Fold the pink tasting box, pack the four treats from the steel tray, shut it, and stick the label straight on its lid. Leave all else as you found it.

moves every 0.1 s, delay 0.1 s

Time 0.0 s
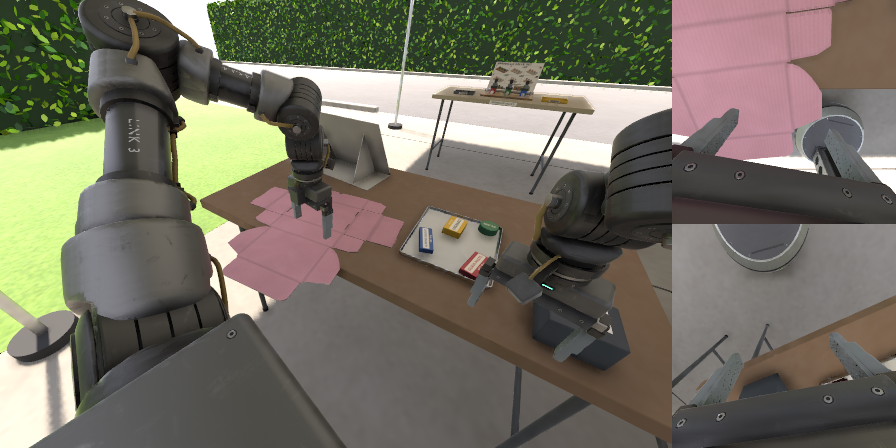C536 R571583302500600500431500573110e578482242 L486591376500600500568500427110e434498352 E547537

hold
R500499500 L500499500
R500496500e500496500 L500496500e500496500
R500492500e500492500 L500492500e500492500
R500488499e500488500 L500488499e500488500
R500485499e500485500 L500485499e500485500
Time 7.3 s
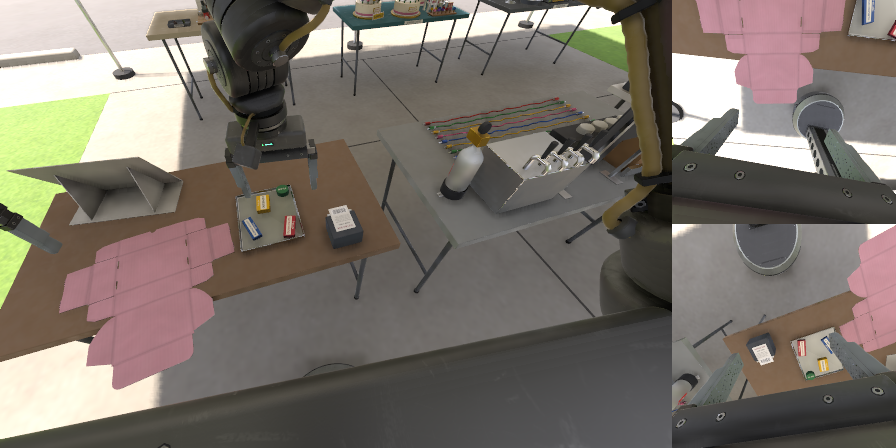C554 R477577331500600500402500483110e532475303 L368585301500600500599500517110e360492245 E490554

B504500556
L499500499 B504500560
B504500565
B504500569
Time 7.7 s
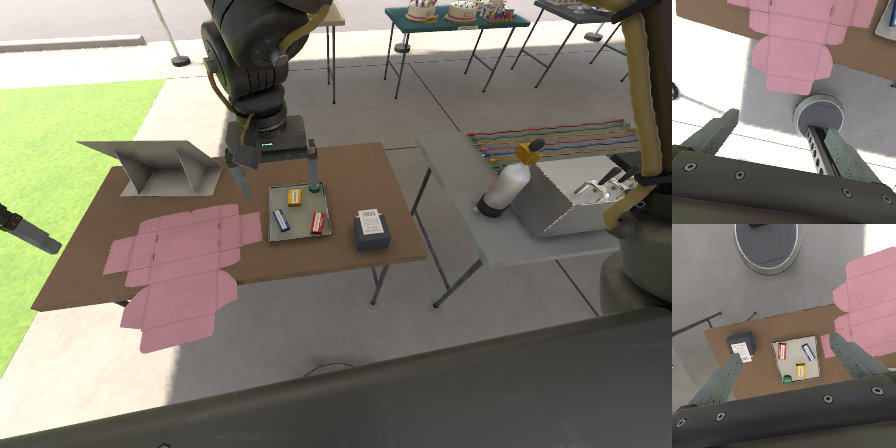C554 R477577331500600500402500483110e530475304 L368585301500600500599500517110e360492243 E490554

B504500573
R500499499 L500499498 B504500578
B505500581
B505500584
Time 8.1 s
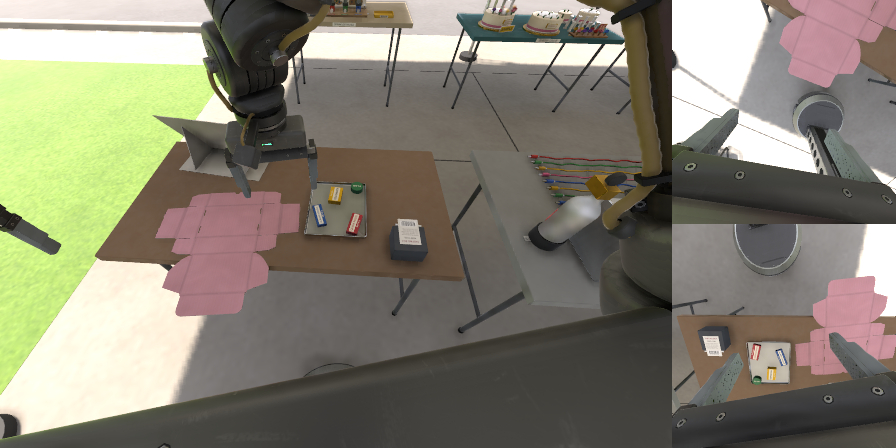C553 R477577331500600500402500483110e530475304 L368585300500600500599500517110e359492243 E490554

B505500586
R500500500 B505500588
R500500499 B506500589
B506500590
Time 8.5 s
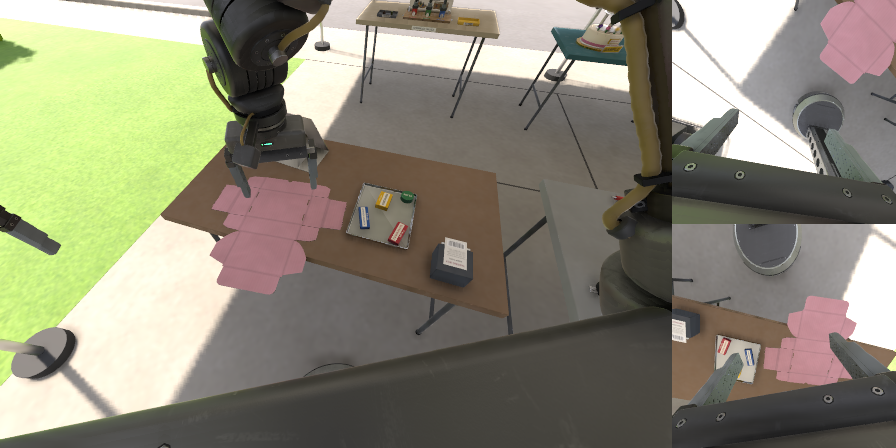C554 R477577331500600500402500483110e530475304 L368585300500600500599500517110e360492243 E490554

B506500591
B505500591
B505500590
B505500588
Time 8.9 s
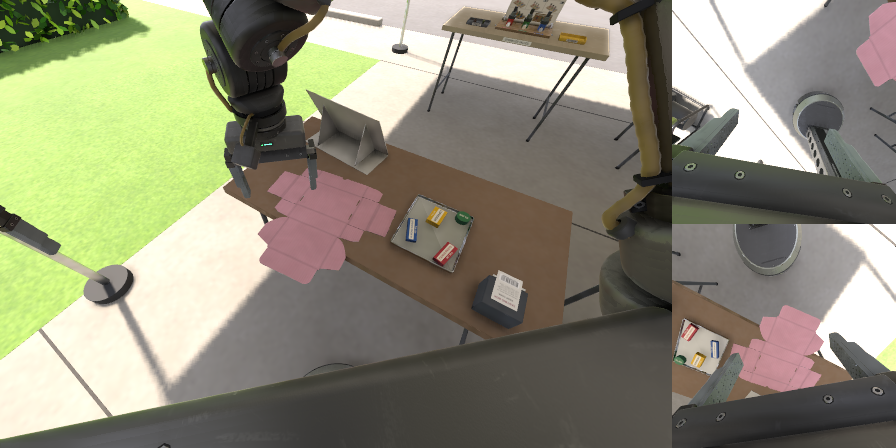C554 R477577331500600500402500483110e533475303 L368585300500600500599500517110e361492247 E490554

B506500587
B506500585
B505500583
B505500580
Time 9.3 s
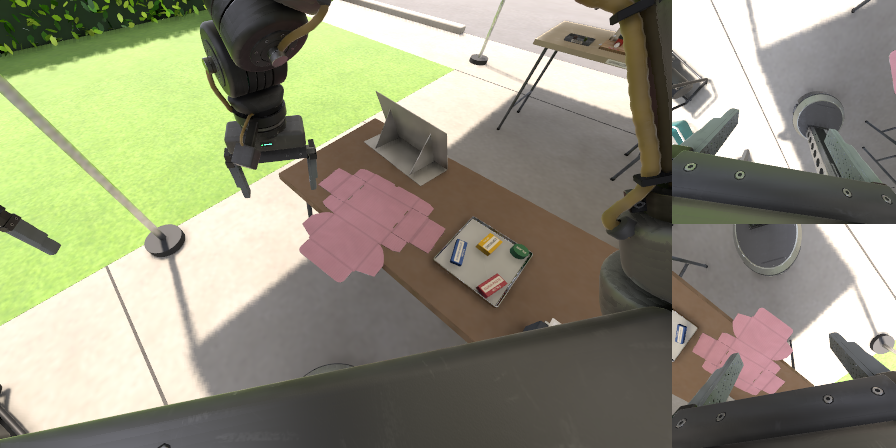C554 R476577331500600500402500483110e530475304 L368585300500600500599500517110e360492243 E490554

B505500576
B505500572
B504500569
B504500563
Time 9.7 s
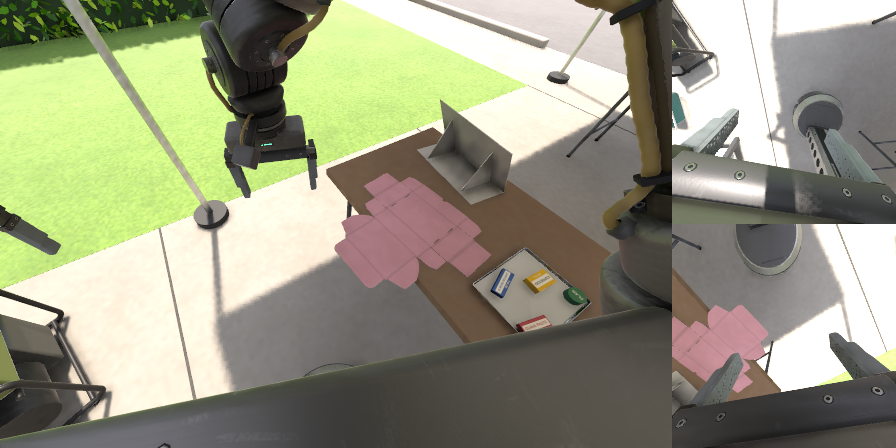C553 R477577331500600500402500483110e532475303 L368585301500600500599500517110e360492246 E490554

B503500558
B503500553
L501500501 B503500546
R502499500 B503500540
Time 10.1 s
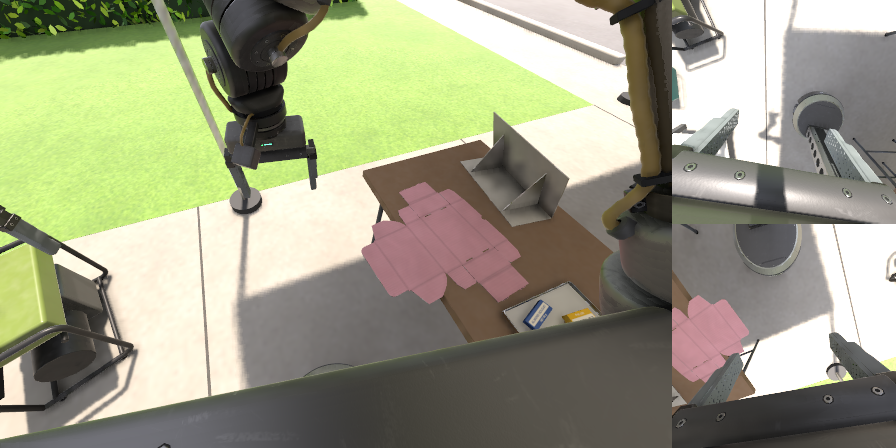C553 R477577331500600500402500483110e532475304 L368585301500600500599500517110e360492245 E490554

B502500534
R502500501 B502500529
L502499500 B502500522
B501500516
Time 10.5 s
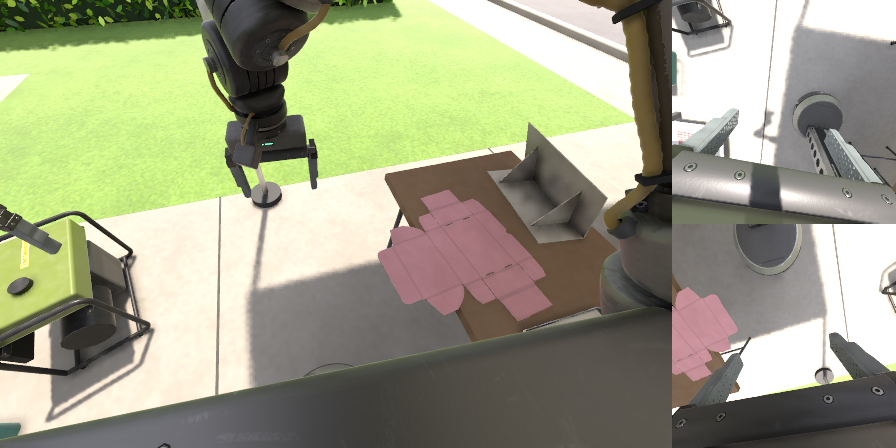C553 R477577331500600500402500483110e531475304 L368585301500600500599500517110e360492244 E490554

R501500500 L501499501 B501500509
hold
L501500501
hold
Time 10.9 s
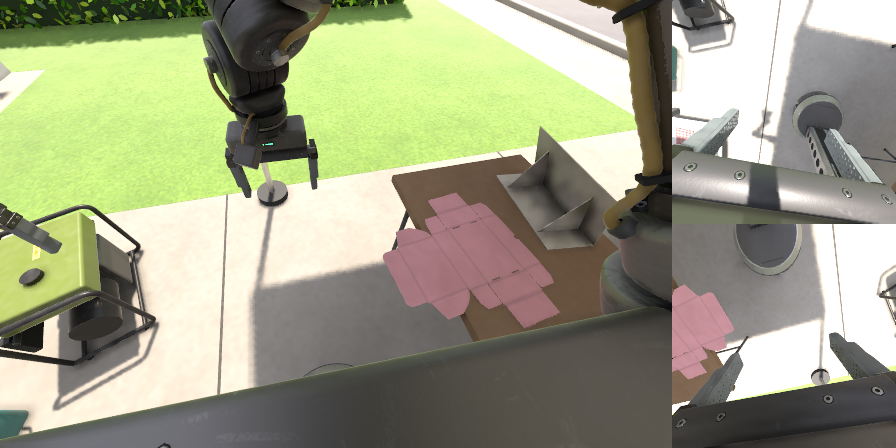C553 R477577331500600500402500483110e531475304 L368585301500600500599500517110e360492244 E490554

R501500500
hold
hold
hold
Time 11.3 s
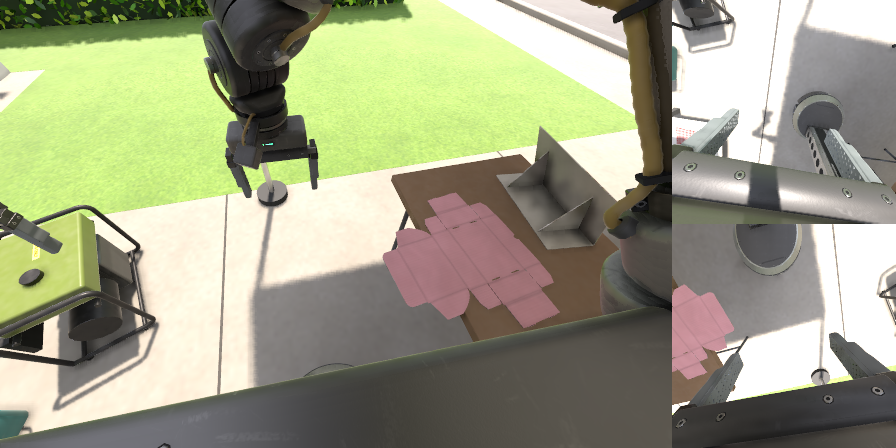C553 R477577331500600500402500483110e530475304 L368585301500600500599500517110e360492244 E490554

hold
hold
B502500497
B507500490
B513500482
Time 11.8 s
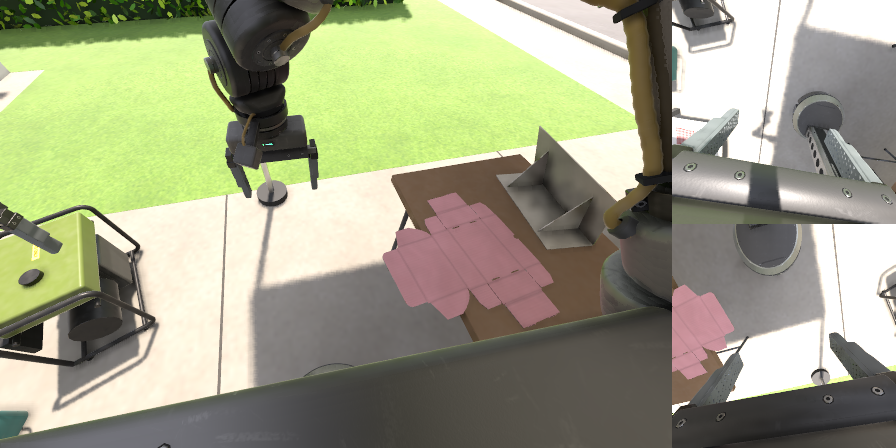C553 R477577331500600500402500483110e530475304 L368585301500600500599500517110e360492244 E490554

B519500474
L501501505 B525499466
B530499457
R502501503 L502500504 B535499451
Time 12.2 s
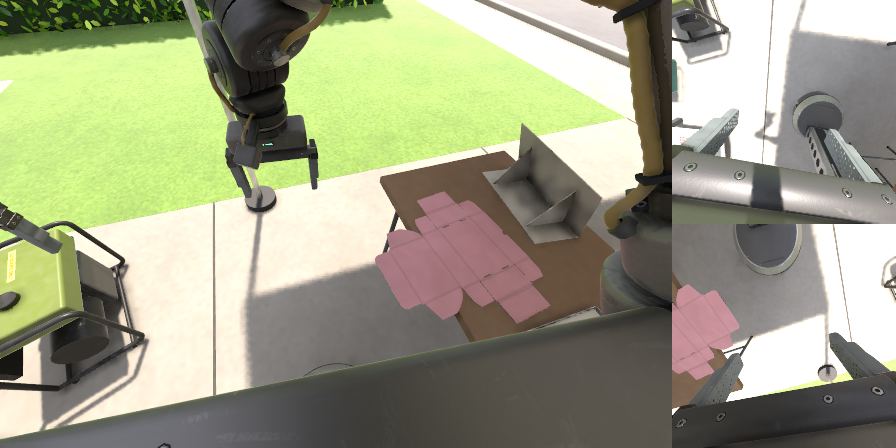C553 R477577331500600500402500483110e531475305 L368585301500600500599500517110e360492245 E490554

B540498444
R502500501 B544498437
B548497431
L502500503 B552497427
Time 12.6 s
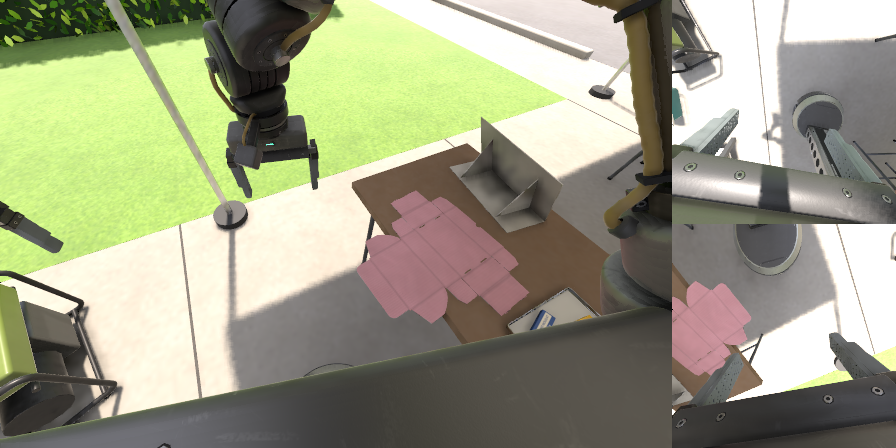C553 R477577331500600500402500483110e531475305 L369585302500600500599500517110e360492245 E490554

B555496421
B557496418
R503500502 B558495416
B561495414
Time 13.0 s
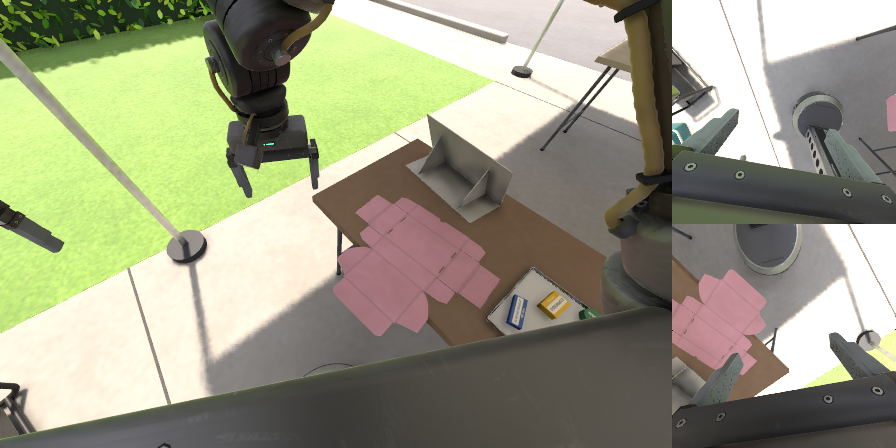C554 R477577331500600500402500483110e531475304 L369585302500600500599500517110e361491244 E490554

B561495414
B560495415
L502499500 B560495414
B558495418
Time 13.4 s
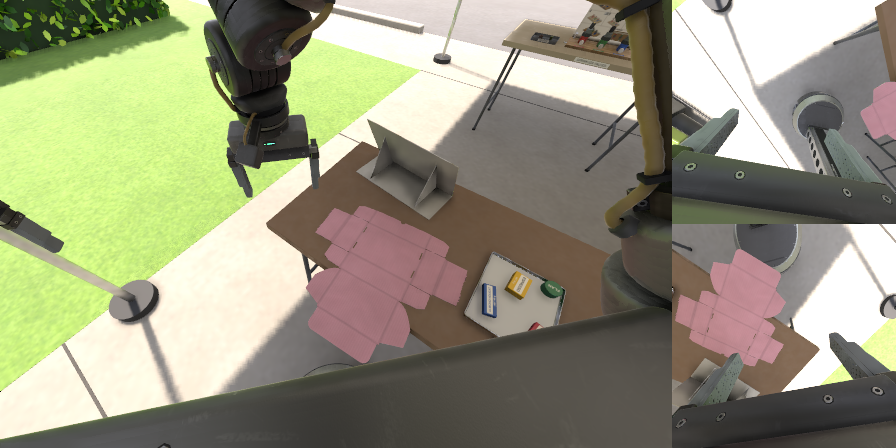C553 R478577331500600500402500483110e531475304 L369585302500600500599500517110e360491244 E490554

B557495419
B554496424
B552496428
B548496432
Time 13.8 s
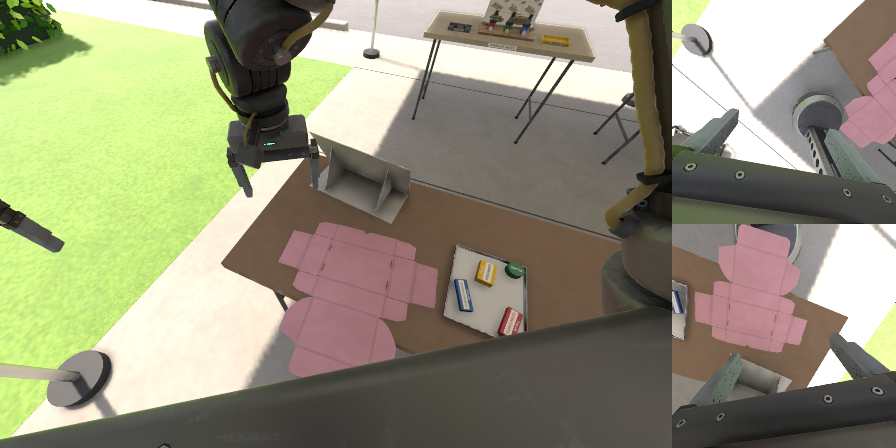C554 R478577331500600500402500483110e531475304 L369585302500600500599500517110e361491244 E490554

B543497438
B539497446
L500499496 B535498452
R500499497 B529498459
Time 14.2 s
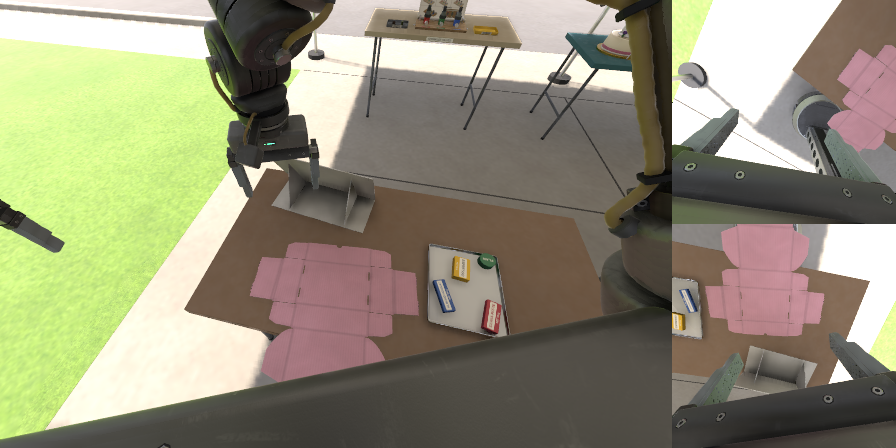C554 R477577331500600500402500483110e532475305 L369585302500600500599500517110e360491248 E490554

B523498468
L500499497 B517499477
B512499485
R499499496 L499499496 B506499492
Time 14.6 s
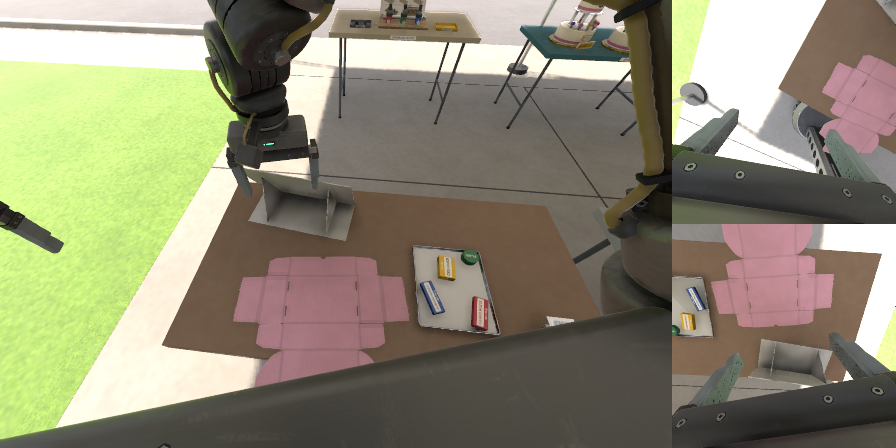C554 R477577331500600500402500483110e530475303 L368585301500600500599500517110e360491243 E490554

hold
R499499497
hold
hold
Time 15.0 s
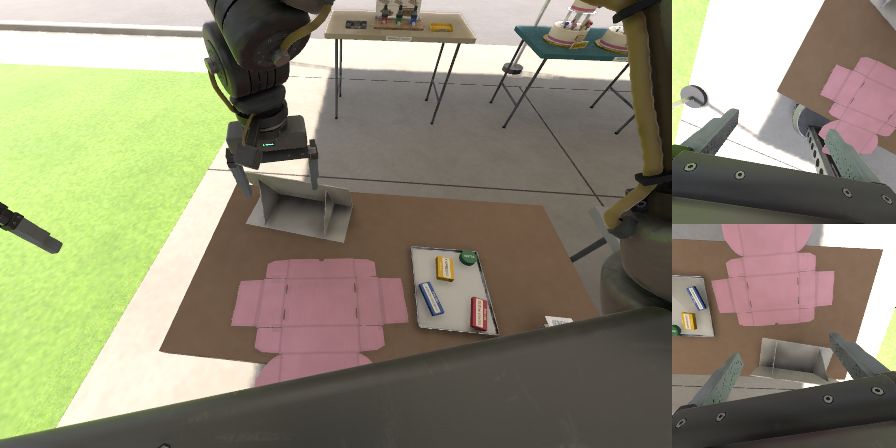C553 R477577331500600500402500483110e531475305 L368585301500600500599500517110e360492244 E490554

L501500501
hold
hold
hold
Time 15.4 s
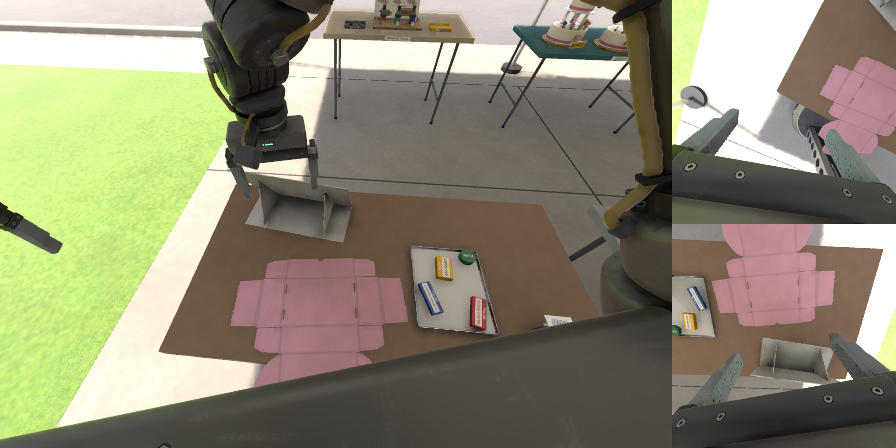C554 R477577331500600500402500483110e530475304 L368585301500600500599500517110e360492243 E490554

R511516491498518500495 L483514482502502496496 B500500500
R523533484496537500489e522520534 L468530467504505492492
R528543480495546499500 L469546459505508489500
R526542481495546499494 L479553461505511489493
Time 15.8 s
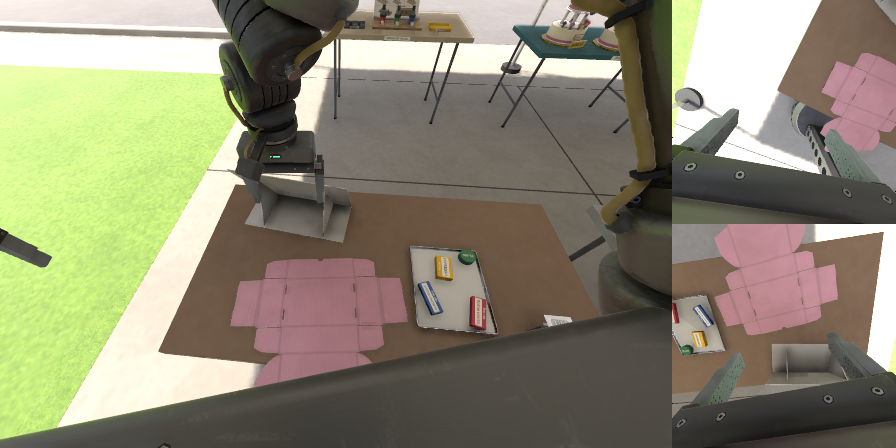C553 R483586327499600496401500515099e537482315 L360592293507600503599492513102e350505229 E490554

R527544481495546498500 L495561466506514488500
R529544482494545497495 L509563473506516488496e486559470
R530546481494546496500 L524565480506518487500e491548484
R530547482494546495495 L532562486506519488496
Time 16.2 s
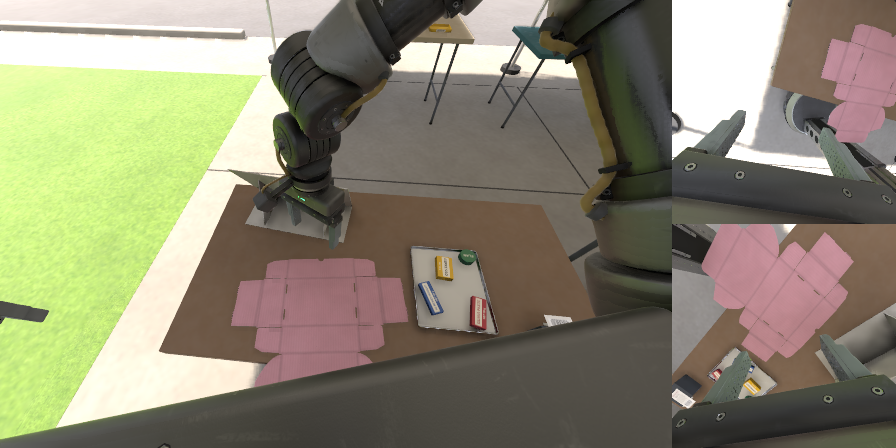C553 R493602320499600490425505566088e544491325 L359614281524597508597476494094e345525218 E490554

R529548482494545495500 L541558493507520488500
R528548482494545494494e520552527 L546555497508522489497
R528549481494546493500e524560526 L552551500509523489500
R528550481494546492495e528565523 L556545504509524490496
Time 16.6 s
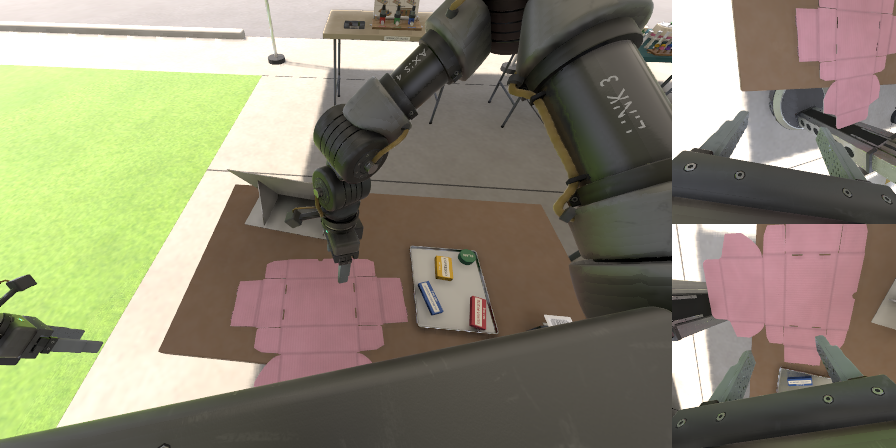C553 R504621312497599483481516597077e550509335 L374639277543590507586462464087e343548216 E490554

R529551481494545492500e529566517 L560540506510526491500
R529553481493545491494e532571511 L563537507511528491497
R529553481493544490500e536573505 L564532507511529491500e520553528
R529554481493544489495e536571498 L567529507512531492496e521545535
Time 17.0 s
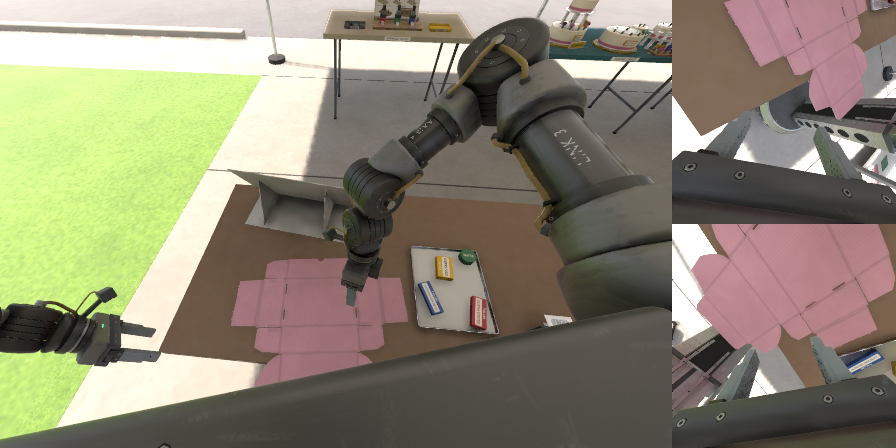C553 R516642304496597476545523586066e562537343 L398656279557582501561459432080e349578222 E490554

R528554482493543488500e535566491 L566524507514533493500e521536541
R528556481493544487495e537566485 L566522505515536493497e523530546
R528557481493543487500 L560518503515536494500e523524548
R527555482494541487500 L555516502515537495496e525520549
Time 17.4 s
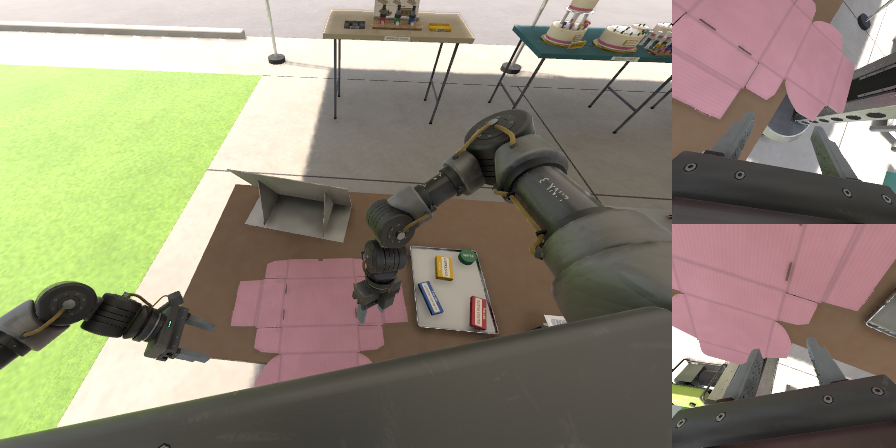C553 R527665297495595469590518540056e577565340 L425667281563576487517470406073e358594238 E490554

R518535489496526492500 L546513500516537496500e525513549
R506512495499510497500 L539512500516538497497e526507548
R499500500 L529511499515537498500e525501548
L522511500515538499497e525498548
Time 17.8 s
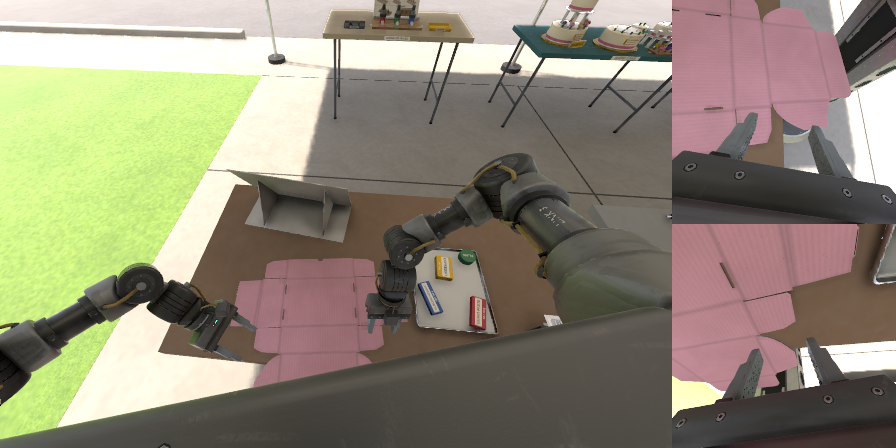C554 R534680292494594465600507501056e585579334 L445673282557577472464492407066e368600258 E490554

L513510502515538501500e524491548
L508509505514538502496e525487546
L499508508513537503500e524482544
L492507511513538504497e524480542
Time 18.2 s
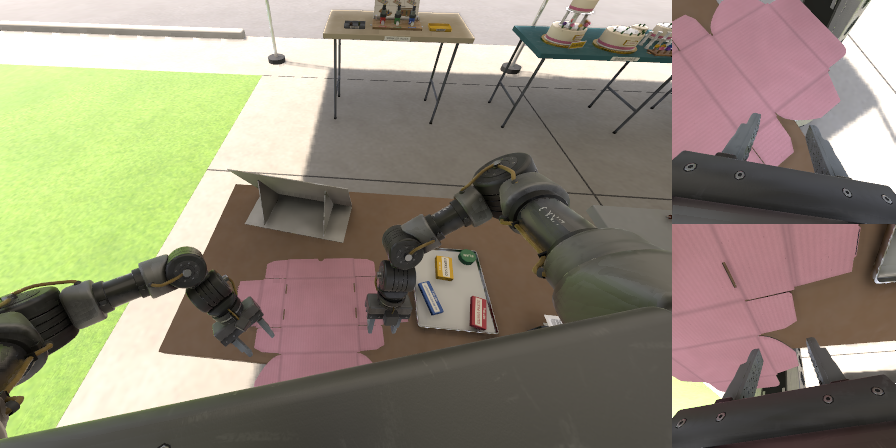C554 R534680292494594466600507502056e585579334 L452678283536585462417510445059e381596282 E490554

L483505516513538506500e524474542
L479504519511535507500e523475536
L485502514507523505500
L494500505
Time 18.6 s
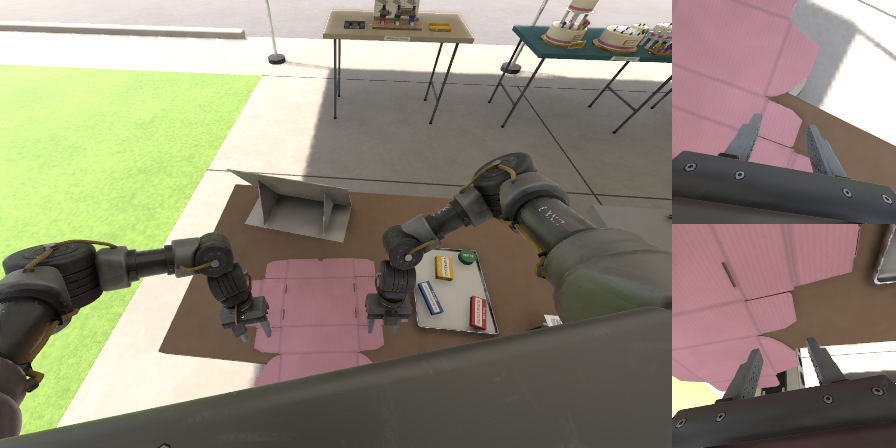C553 R534680292494594466600507502056e585579334 L446680289512593464401509490056e388588294 E490554

hold
hold
hold
hold
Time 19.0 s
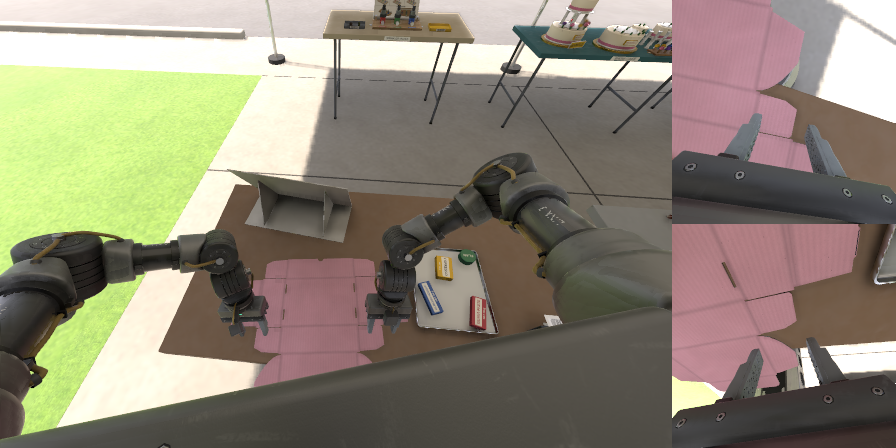C553 R534680292494594466600507502056e585579334 L444680290507594466400507499056e390587296 E490554

R500518501 L501518500
R499537501 L500537500
R499547500e494535484 L499547498500499500500
R499542501e497533483 L498543500
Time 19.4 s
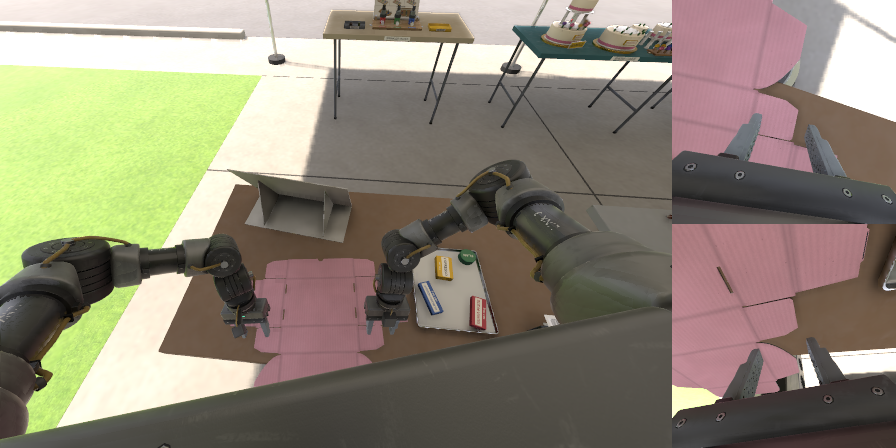C553 R534687292494594465600507502056e584584332 L444687290507594465400507498056e392591295 E490554

R499529500e498523487 L499530500
R500515500 L500515500
R500507501 L500506500
R500506500 L500506499
